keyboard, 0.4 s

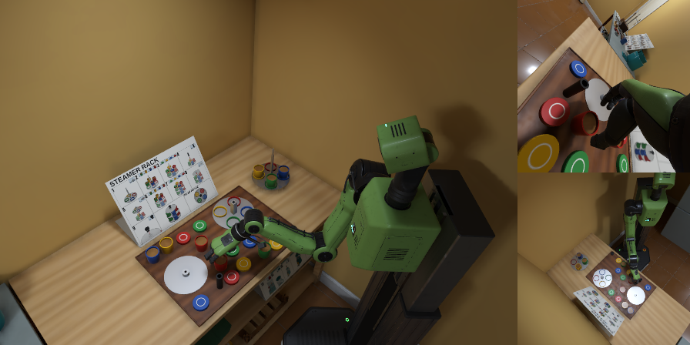R -91 1167 781, -18 94 29, -85 0 -53, 63, tips 15 7 125, 24 85 125, 6 86 125, -10 40 66. Base. Camera 1259, 3 69 73, 100 -4 0

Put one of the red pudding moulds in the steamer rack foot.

> f33 w1
